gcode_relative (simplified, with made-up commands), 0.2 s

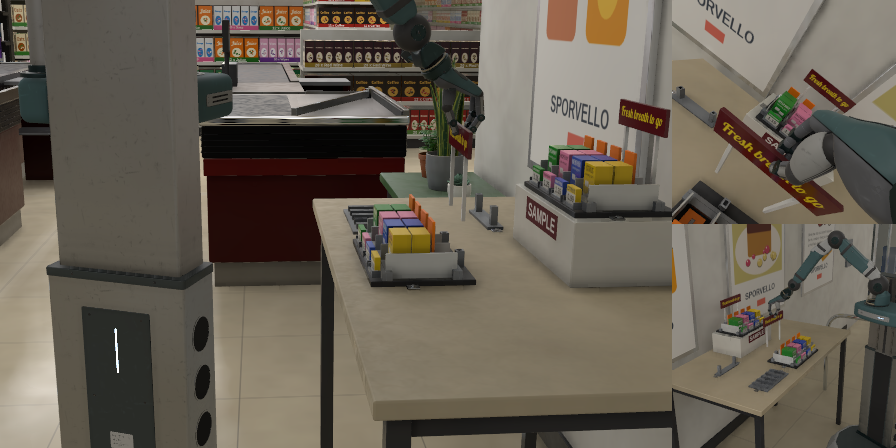R 412 -496 1113, 14 3 -99, 40 -92 3, 3, tips 16 37 124, 20 55 125, 4 54 125. Base. Camera -1379 -770 1348, 93 28 -24, 29 -96 1

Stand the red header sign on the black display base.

G91 G1 X0.0 Y0.0 Z0.0 A0.0 B0.0 C0.0 S0.0
M100 (base) -35.2 -0.1 0.2
